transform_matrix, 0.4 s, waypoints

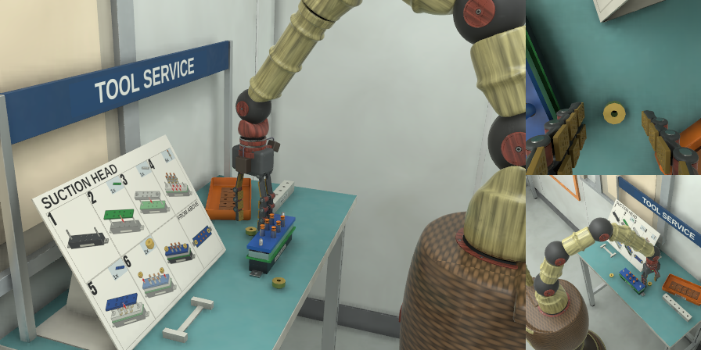R 611 -128 48, -1 0 -100, 98 -18 -1, 64. Base. Camera 45 985 605, 41 -85 -34, -90 -44 3
matrix: 0.175 0.985 -0.007 0.611 0.985 -0.175 0.004 -0.128 0.002 -0.008 -1.000 0.048; gripper: 0.064
base: 0.000 0.000 0.000

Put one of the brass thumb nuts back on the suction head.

matrix: 0.175 0.985 -0.008 0.612 0.985 -0.175 0.004 -0.127 0.002 -0.008 -1.000 0.047
